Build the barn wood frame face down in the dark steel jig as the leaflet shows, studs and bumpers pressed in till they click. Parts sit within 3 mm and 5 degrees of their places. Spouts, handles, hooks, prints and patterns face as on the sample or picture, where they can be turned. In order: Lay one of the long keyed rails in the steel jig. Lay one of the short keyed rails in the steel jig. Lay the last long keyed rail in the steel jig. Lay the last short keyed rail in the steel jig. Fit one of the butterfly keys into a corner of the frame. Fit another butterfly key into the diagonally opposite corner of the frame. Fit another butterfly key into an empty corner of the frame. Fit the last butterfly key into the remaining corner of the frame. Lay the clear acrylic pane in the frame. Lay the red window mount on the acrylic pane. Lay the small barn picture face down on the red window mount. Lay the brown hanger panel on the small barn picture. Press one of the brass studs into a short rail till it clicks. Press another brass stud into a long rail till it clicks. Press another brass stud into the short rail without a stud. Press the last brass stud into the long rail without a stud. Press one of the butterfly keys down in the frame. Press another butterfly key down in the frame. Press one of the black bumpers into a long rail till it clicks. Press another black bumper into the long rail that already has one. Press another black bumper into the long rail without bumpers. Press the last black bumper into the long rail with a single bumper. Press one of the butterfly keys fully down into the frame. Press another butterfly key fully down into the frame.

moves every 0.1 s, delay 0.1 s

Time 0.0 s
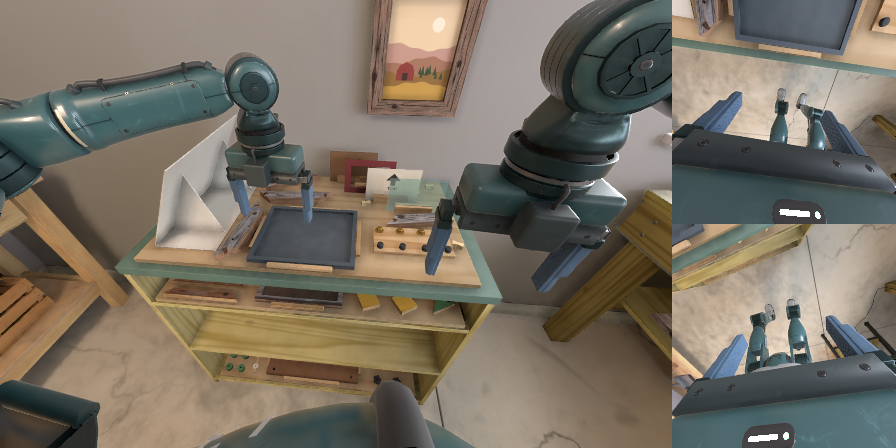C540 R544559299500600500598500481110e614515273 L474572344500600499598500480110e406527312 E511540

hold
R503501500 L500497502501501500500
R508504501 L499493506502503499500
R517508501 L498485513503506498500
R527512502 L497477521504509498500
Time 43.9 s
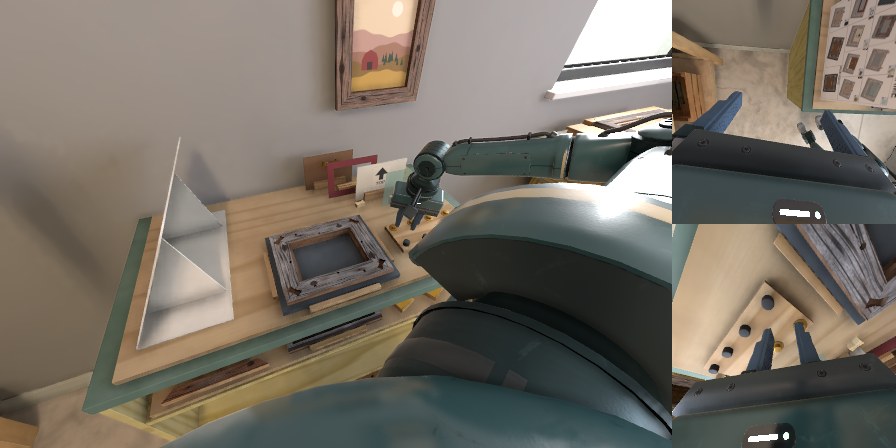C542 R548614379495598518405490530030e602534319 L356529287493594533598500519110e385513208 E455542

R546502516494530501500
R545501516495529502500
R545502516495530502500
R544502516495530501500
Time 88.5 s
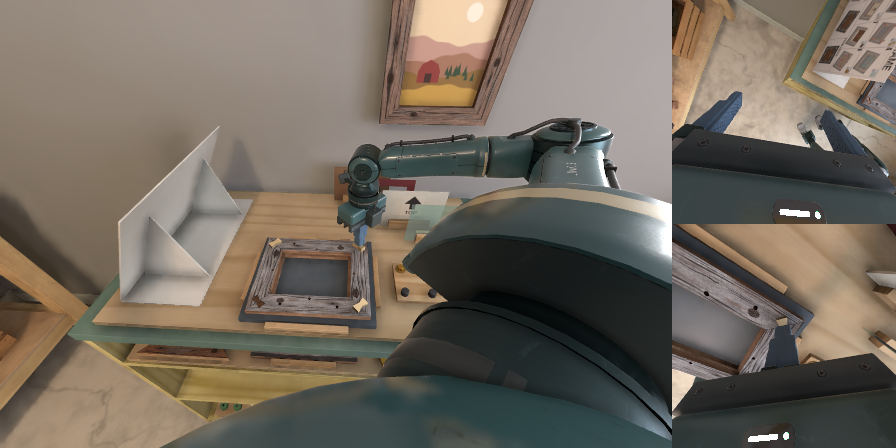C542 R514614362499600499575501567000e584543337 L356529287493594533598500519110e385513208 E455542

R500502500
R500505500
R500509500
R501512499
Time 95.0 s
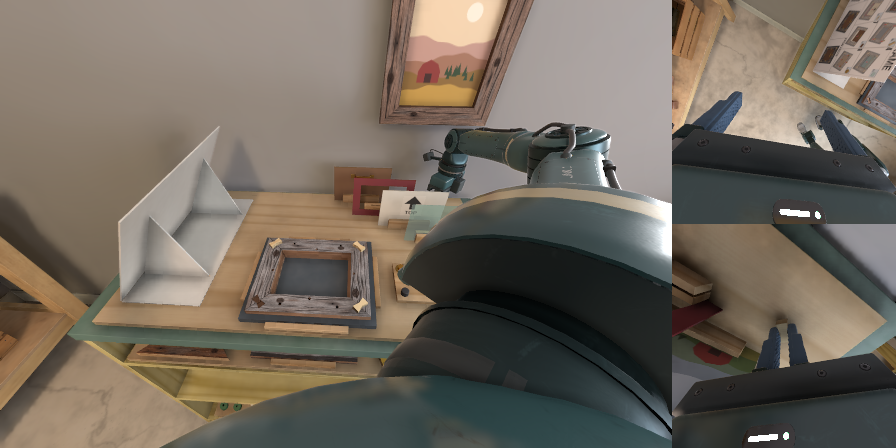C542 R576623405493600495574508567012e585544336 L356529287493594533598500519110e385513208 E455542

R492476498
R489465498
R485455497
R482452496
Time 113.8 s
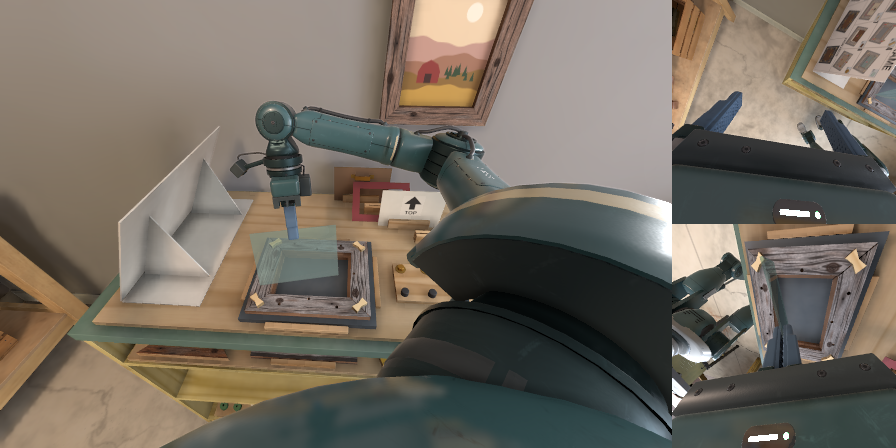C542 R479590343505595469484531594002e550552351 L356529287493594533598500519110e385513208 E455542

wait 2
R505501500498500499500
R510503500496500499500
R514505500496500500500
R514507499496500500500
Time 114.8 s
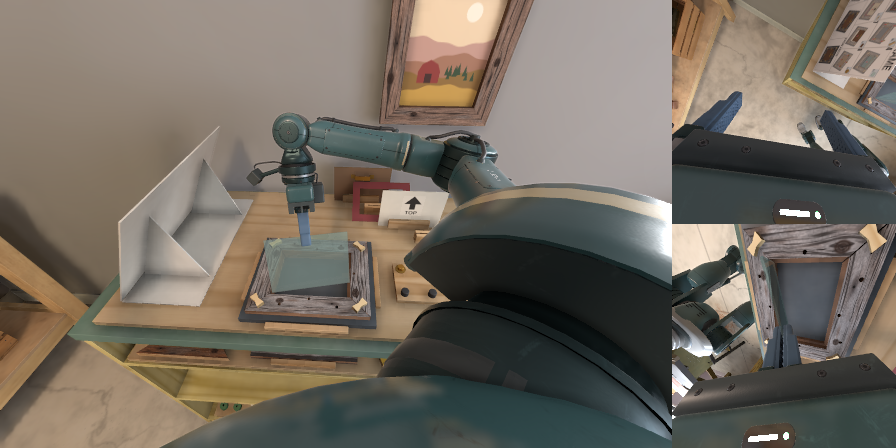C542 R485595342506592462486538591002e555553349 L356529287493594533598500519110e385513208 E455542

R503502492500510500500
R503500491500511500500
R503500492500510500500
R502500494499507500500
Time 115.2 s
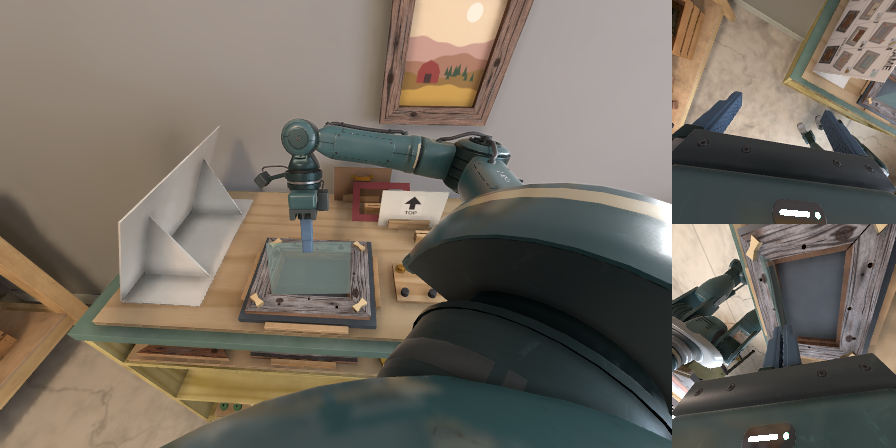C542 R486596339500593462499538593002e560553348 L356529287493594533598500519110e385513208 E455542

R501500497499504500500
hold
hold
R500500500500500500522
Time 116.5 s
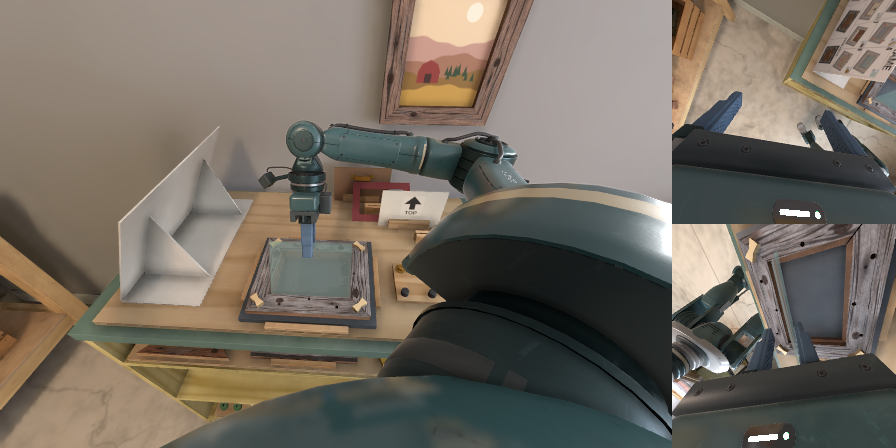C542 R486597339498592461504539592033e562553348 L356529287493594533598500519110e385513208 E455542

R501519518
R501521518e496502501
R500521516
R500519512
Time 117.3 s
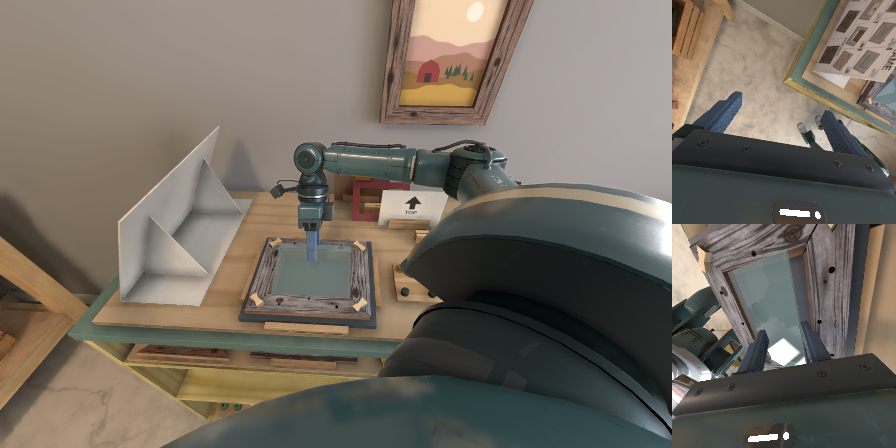C542 R487612350498592461504539592046e560556347 L356529287493594533598500519110e385513208 E455542

R501503507
R501500507
R500497506
R500490503
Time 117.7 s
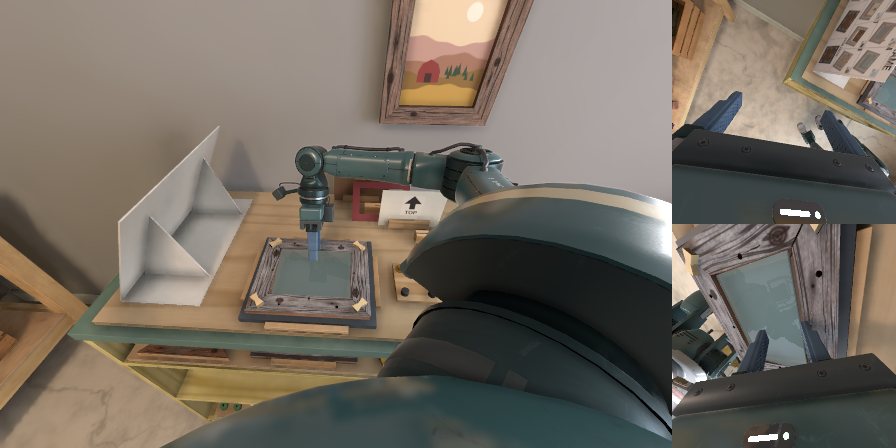C542 R487614353498592461504539592046e559557348 L356529287493594533598500519110e385513208 E455542

R500484501
R500483500
R500487500
R500493500
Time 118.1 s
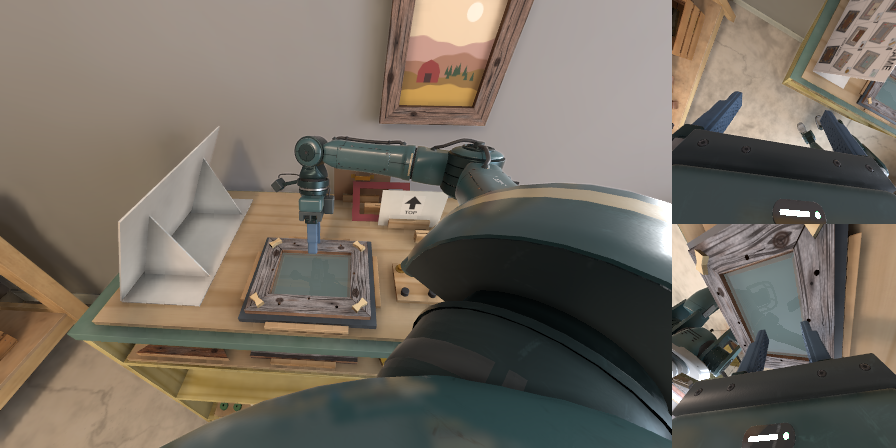C542 R487608354498592461504539592046e559556348 L356529287493594533598500519110e385513208 E455542

hold
hold
R503498503501500500472
R507496508502500500500
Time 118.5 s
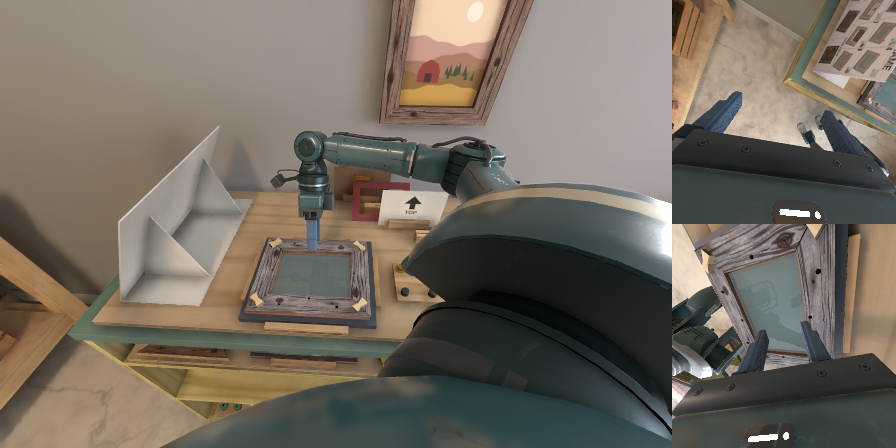C542 R487606354498592461504539592046e559555348 L356529287493594533598500519110e385513208 E455542

R514494514503500500500
R520492520503500500500
R527489526505500500500
R531487531506500499500
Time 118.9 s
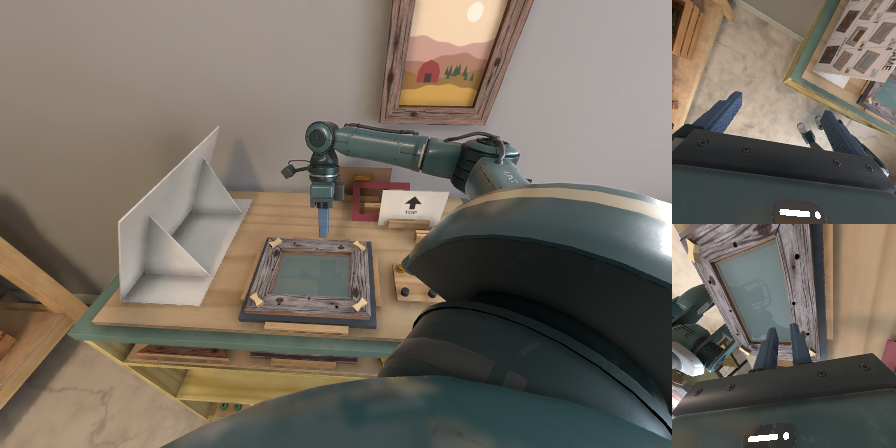C542 R494603361497594466504534594018e563553347 L356529287493594533598500519110e385513208 E455542

R533486533506500499500
R533486532506500500500
R533486533506501500500
R534486533506501500500
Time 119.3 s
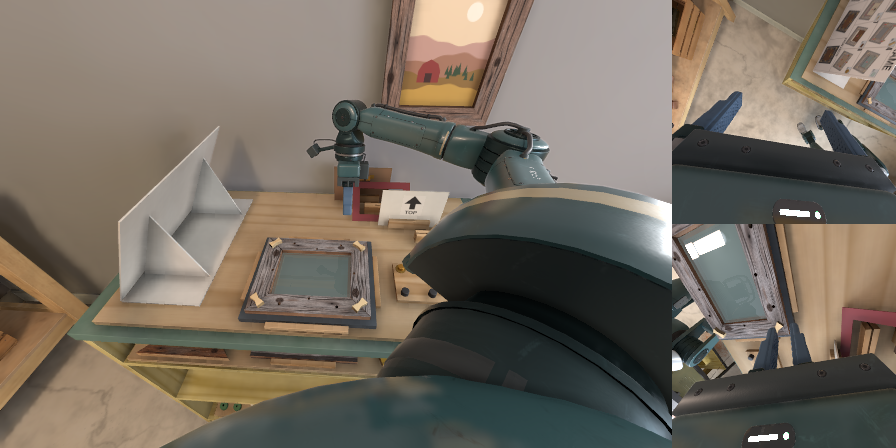C542 R508597375497597475505525597018e570549345 L356529287493594533598500519110e385513208 E455542

R534486533506500499500
R533486533506500499500
R532487533506500499500
R531489533506500499500e503492499
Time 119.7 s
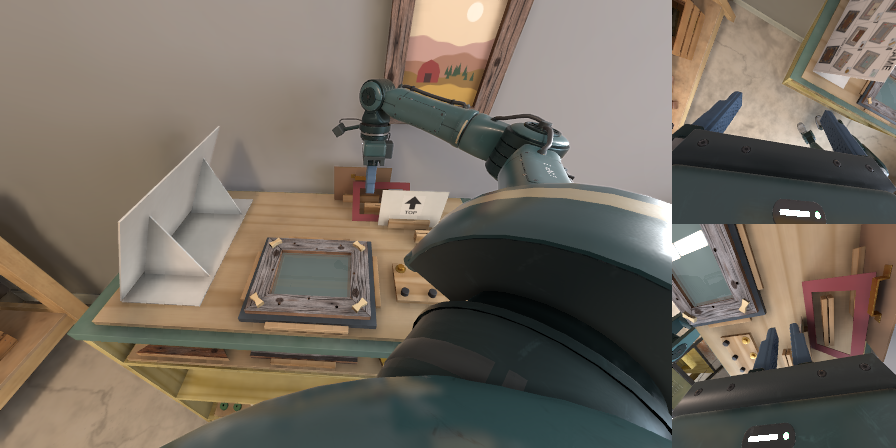C542 R523591390498599483505517598018e574545343 L356529287493594533598500519110e385513208 E455542

R526494530506500500500
R520498525504501500500
R511503517
R503506511501500499500
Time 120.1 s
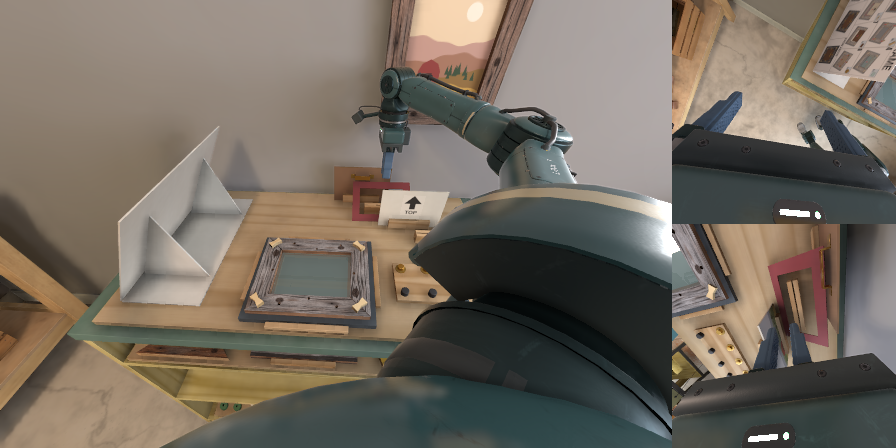C542 R533589402497599490506510599018e574543344 L356529287493594533598500519110e385513208 E455542

R499505505
hold
hold
hold
hold
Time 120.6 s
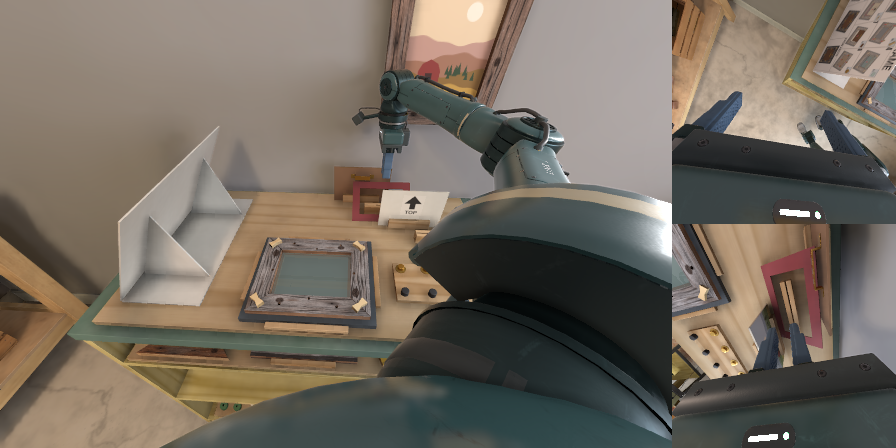C542 R533591404498600491506509599018e572544344 L356529287493594533598500519110e385513208 E455542

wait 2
R505503501502500500515
R510506503505500500500
R516510504509499500500
R521513506511499500500
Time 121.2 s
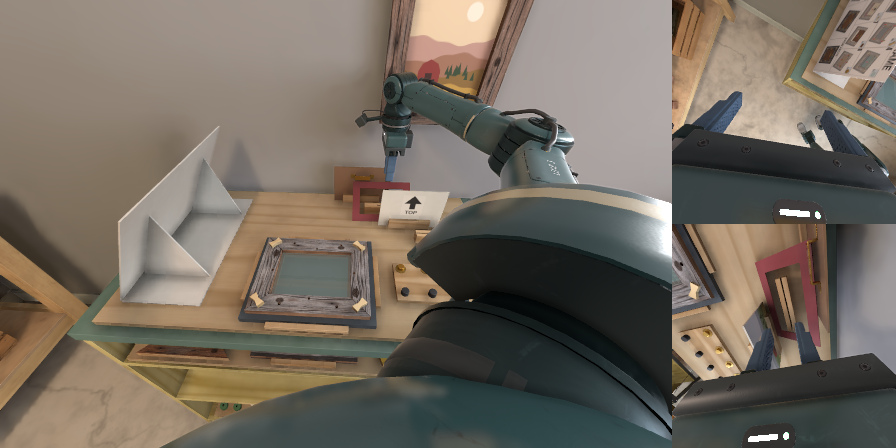C542 R536593405498600496506504600033e575544343 L356529287493594533598500519110e385513208 E455542

R521514511510499500500
R517514515508500500500
R511513518
R506512519502500500500
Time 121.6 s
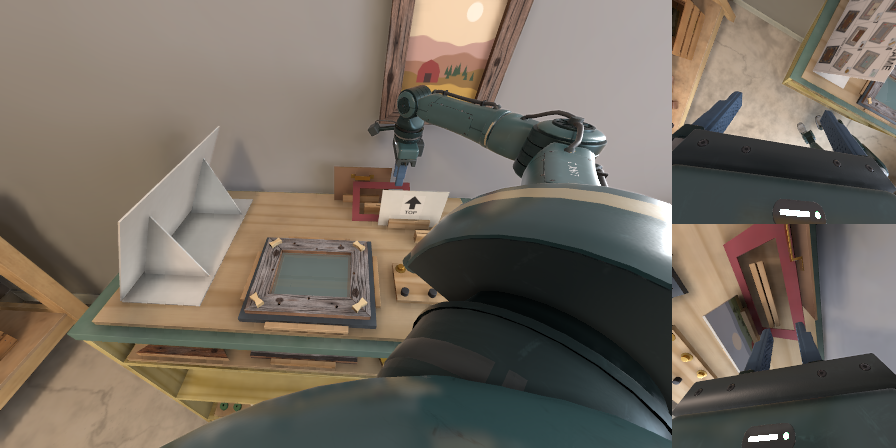C542 R544599410498600509506491599033e582543339 L356529287493594533598500519110e385513208 E455542

R502513514
R501515508
R501516504
R500516502
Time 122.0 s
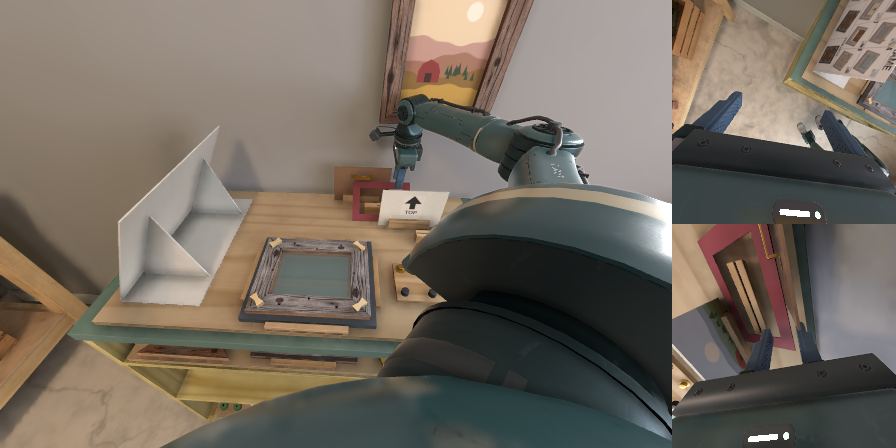C542 R545605416498599510506490599033e578545341 L356529287493594533598500519110e385513208 E455542

R500514501
R499510501
R499505497499500500500
R499501492
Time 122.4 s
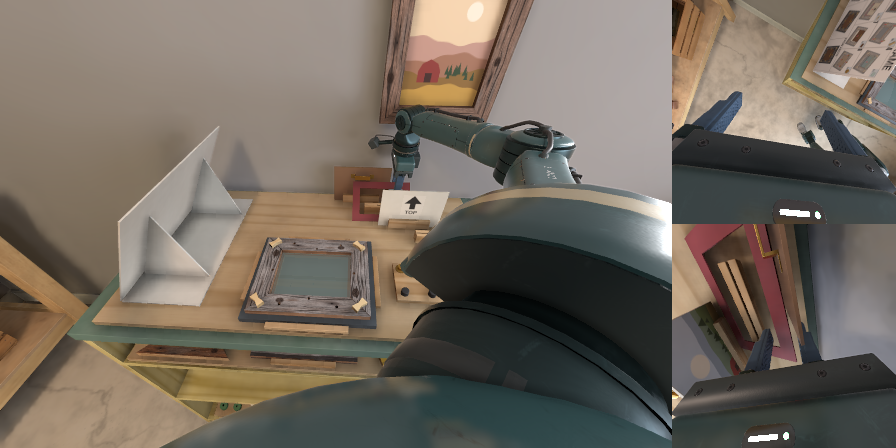C542 R545610416498599510506490599033e577547342 L356529287493594533598500519110e385513208 E455542

R500496490498500500500
R500492491496500500500
R499491491495500500500
R499492491495500500481
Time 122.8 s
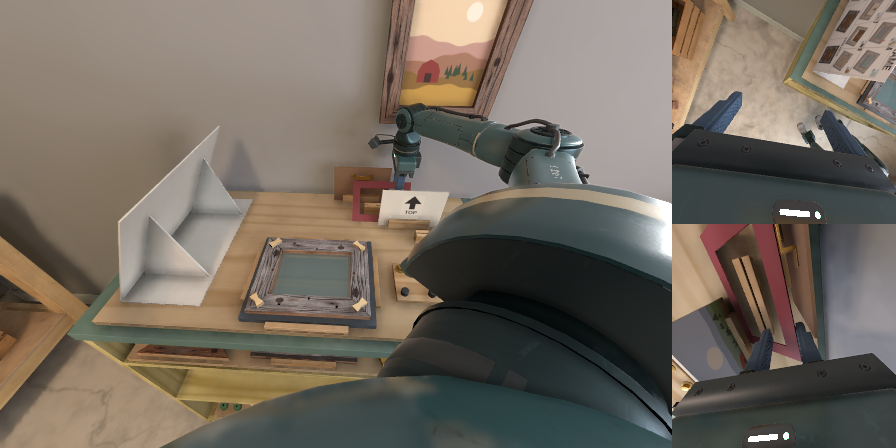C542 R545608412498600506506494600033e578546341 L356529287493594533598500519110e385513208 E455542

R500492490494500501500
R500491490494500501500
R499491491495500500500
R499492491495500500500
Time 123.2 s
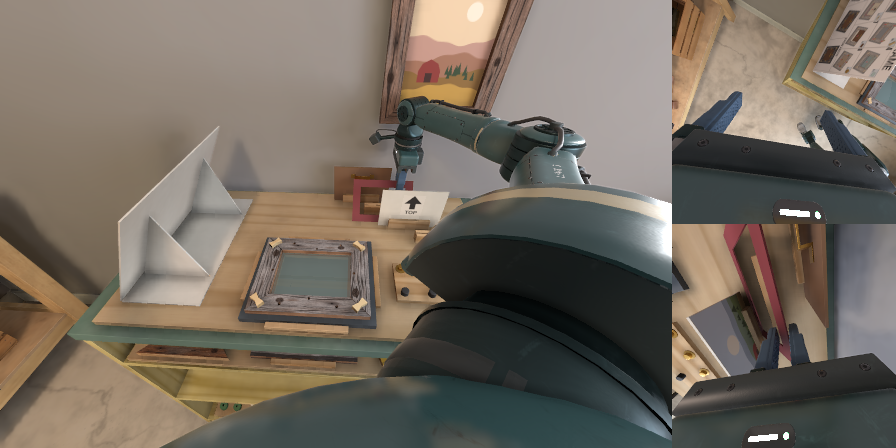C542 R545604408498600498505502600014e579545341 L356529287493594533598500519110e385513208 E455542

R499492490494500500500
R500492490494500500500
R499493490494500501500
R499494489494500501500
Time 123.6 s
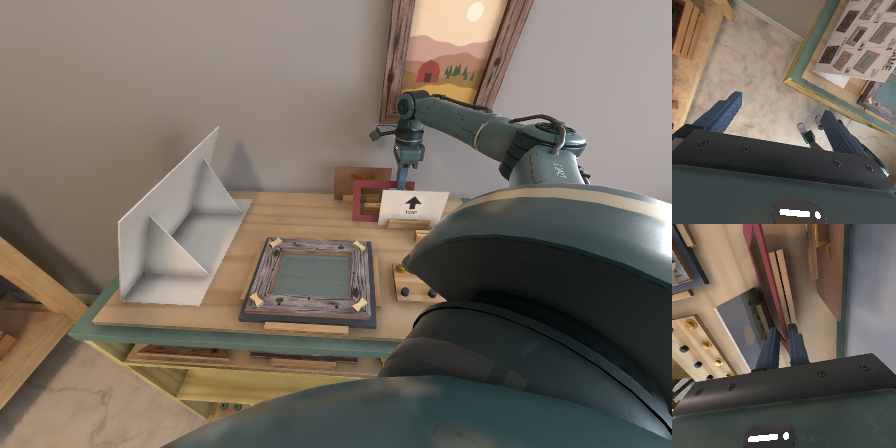C542 R545601403498599489505511599014e578545341 L356529287493594533598500519110e385513208 E455542

R500495490495500500500
R500496492496500500500
R500498495
R500500498499500500500
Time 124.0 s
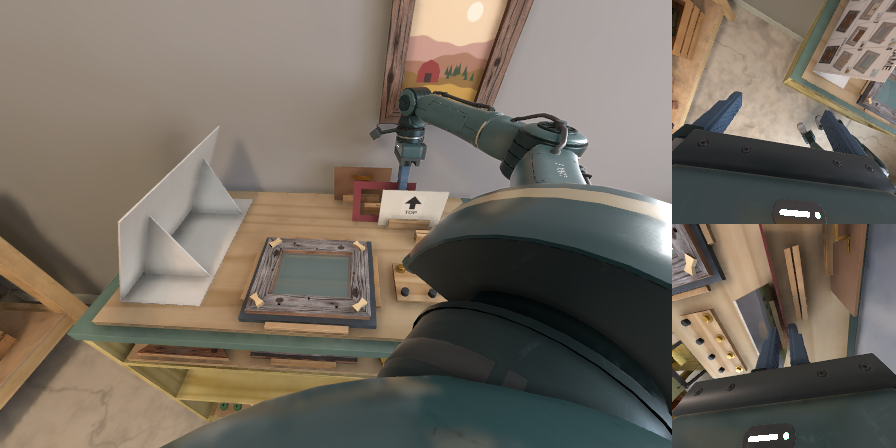C542 R544599400497598483505518598014e579544341 L356529287493594533598500519110e385513208 E455542

hold
R500500500500500500486
hold
hold
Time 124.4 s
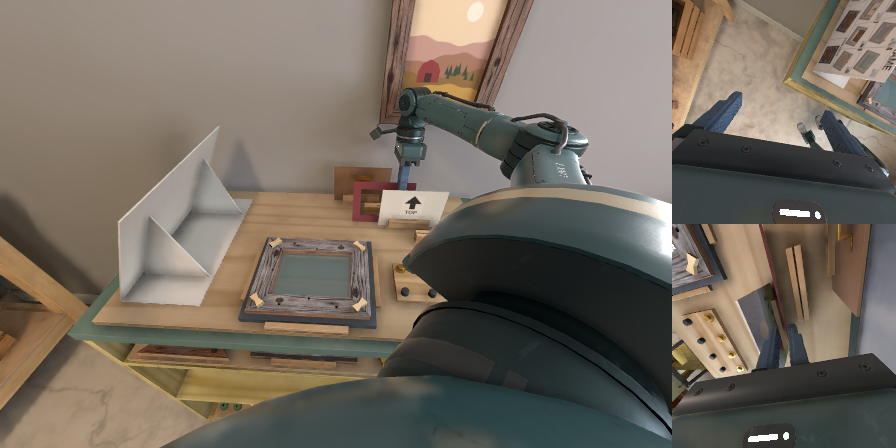C542 R544599399497598482505518598009e579544341 L356529287493594533598500519110e385513208 E455542

hold
hold
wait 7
R500496500
R500489500
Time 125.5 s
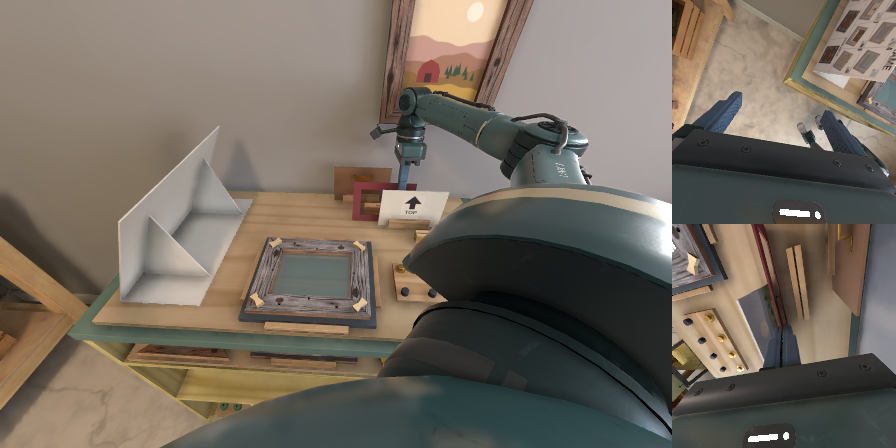C542 R544599399497598482505518598001e579544341 L356529287493594533598500519110e385513208 E455542

R499477500
R497467500501500501500
R490459500505501505500
R484455499509502508500
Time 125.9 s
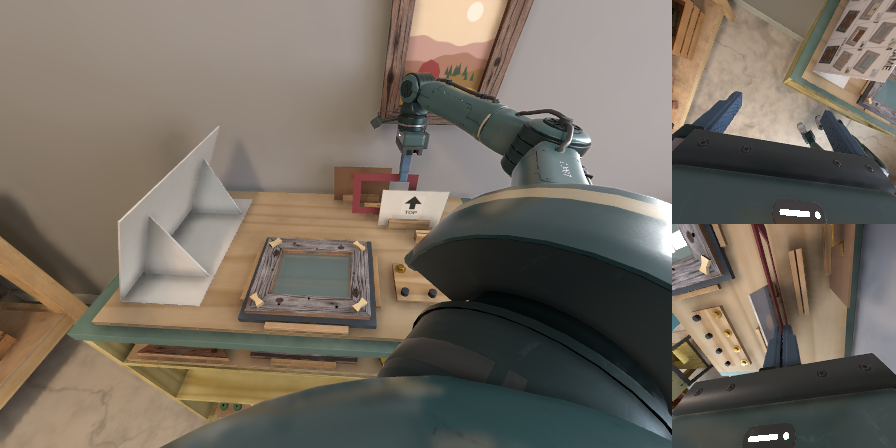C542 R544589399496598483505517598001e579543341 L356529287493594533598500519110e385513208 E455542

R479454497511502510500
R476457495510501510500
R471465487509500509500
R466476478507498508500
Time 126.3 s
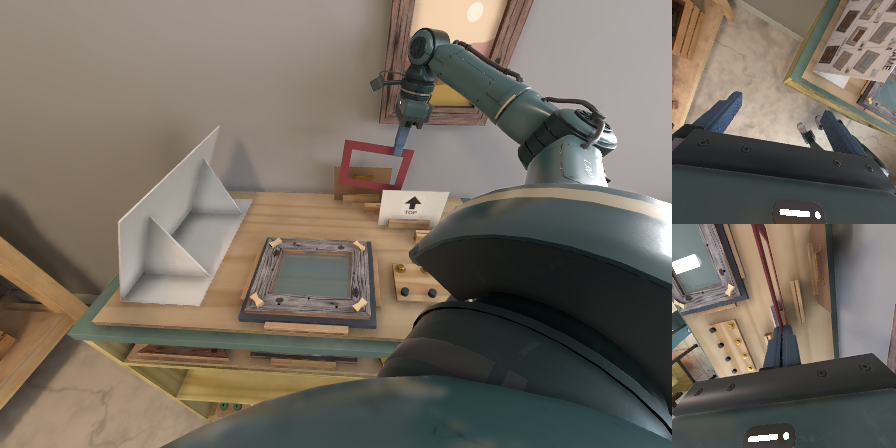C542 R535570398483598498506503600001e583539338 L356529287493594533598500519110e385513208 E455542

R464492471504497505500
R464505466501495502500
R466514464499494500500
R468519464498494499500
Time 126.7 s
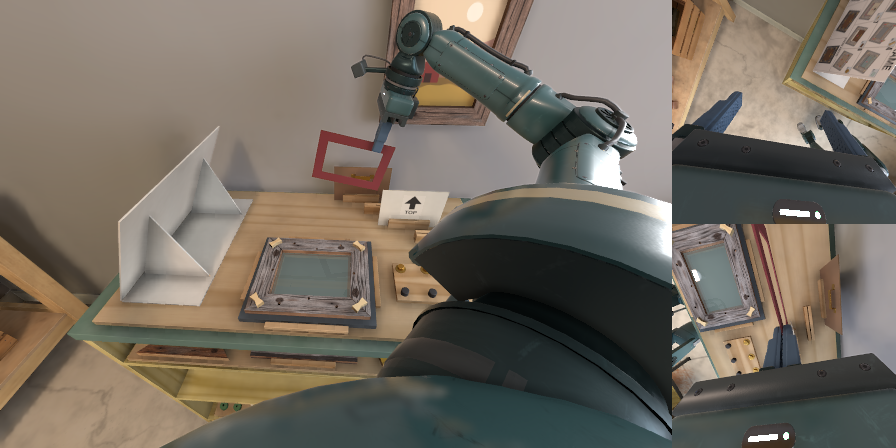C542 R520565386476597504501496600001e586538336 L356529287493594533598500519110e385513208 E455542

R470521464497494499500
R471522465497494498500
R471522465496495497500e487505510
R471522464495495496500e482505513
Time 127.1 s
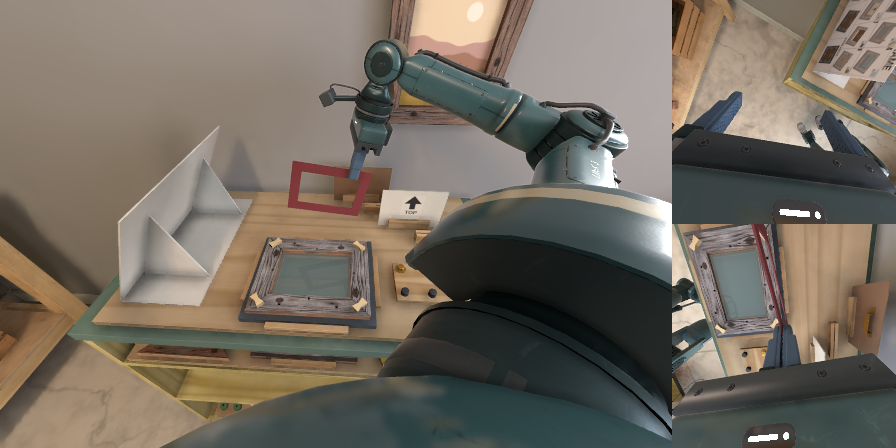C542 R507573370478598499492500600001e584540337 L356529287493594533598500519110e385513208 E455542

R472522464492494494500
R474522464489494492500
R479521468487496489500
R485518475486497488500
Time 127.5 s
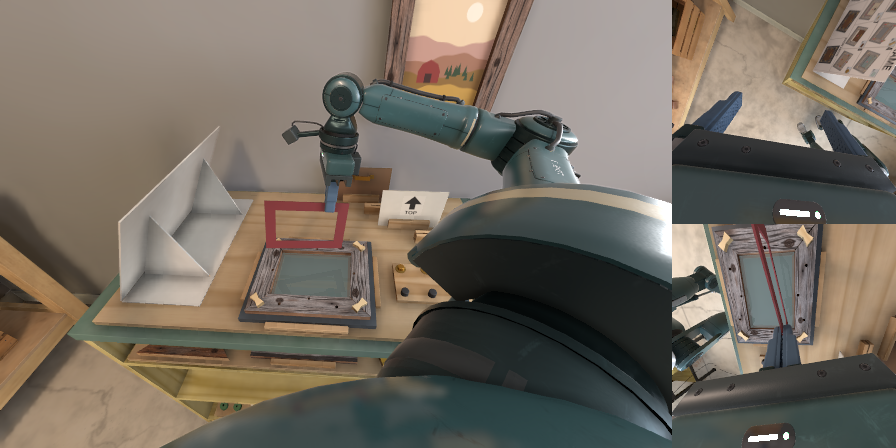C542 R495583353488598486484512598001e574544344 L356529287493594533598500519110e385513208 E455542

R491512483488498491500
R495507489493499494500
R498503495497499497500
R499501498
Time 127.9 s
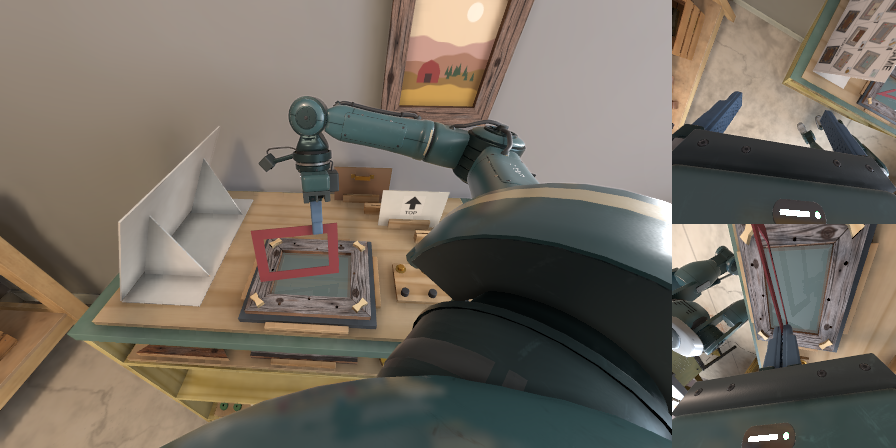C542 R490589345503595470484530594001e562549348 L356529287493594533598500519110e385513208 E455542

hold
hold
hold
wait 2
R505501501498501500500
